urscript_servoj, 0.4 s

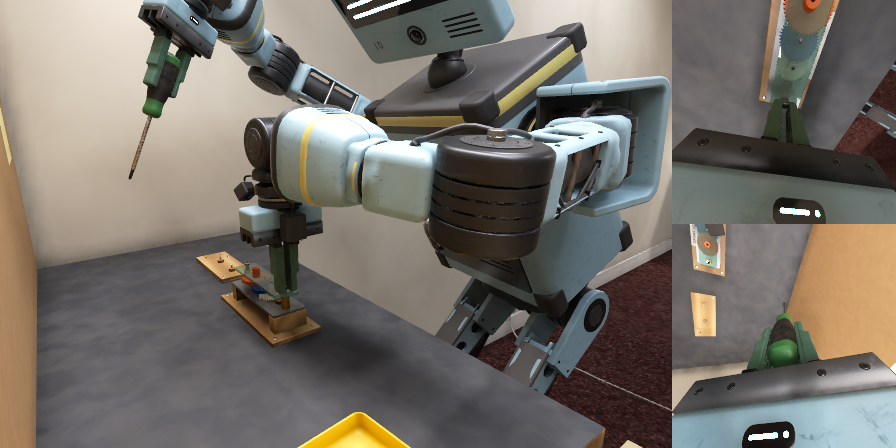R joints 149 18 -83 69 -84 94 -76, 614 -84 376, 40 12 -91, 69 61 39, 29. L joints 116 26 -82 103 -92 97 -4, 485 81 80, 0 0 -100, -99 -17 0, 8. Torso joints 360. Base. Camera 658 641 322, -41 -88 -25, -91 42 -2
servoj([2.6032, 0.3152, -1.4499, 1.2018, -1.4717, 1.6383, -1.3325]) # right
rq_move(188) # right
servoj([2.0273, 0.4497, -1.4298, 1.7896, -1.6090, 1.6942, -0.0683]) # left
rq_move(236) # left
set_torso([0.360])
set_base([0.000, 0.000, 0.0000])

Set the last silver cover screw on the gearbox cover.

servoj([2.6038, 0.3158, -1.4495, 1.2033, -1.4718, 1.6384, -1.3315]) # right
rq_move(254) # right
servoj([2.0237, 0.4503, -1.4332, 1.7923, -1.6146, 1.6896, -0.2158]) # left
rq_move(255) # left
